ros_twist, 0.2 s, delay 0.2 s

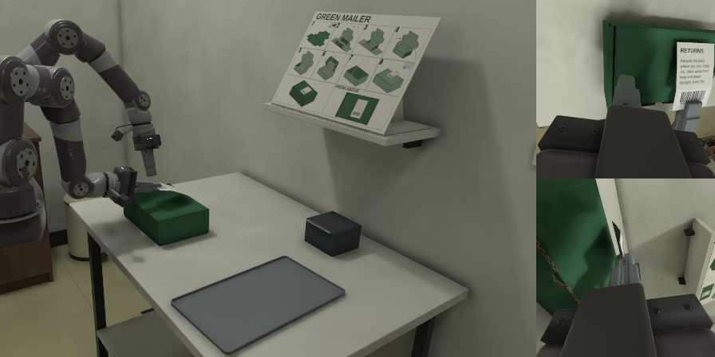R 465 -16 138, 98 1 -21, 21 0 98, 0. L 509 111 136, 6 -25 -97, -8 -97 25, 0. Base. Camera -78 -1215 632, 59 74 -33, 79 -61 5

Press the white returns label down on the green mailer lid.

right_twist: {linear: {x: -0.022, y: 0.001, z: -0.054}, angular: {x: 0.01, y: 0.06, z: -0.01}}
right_gripper: {position: 0.000}
left_twist: {linear: {x: 0.041, y: -0.153, z: -0.014}, angular: {x: 0.00, y: 0.00, z: 0.00}}
left_gripper: {position: 0.000}
cmd_vel: {linear: {x: 0.000, y: 0.000}, angular: {z: 0.00}}
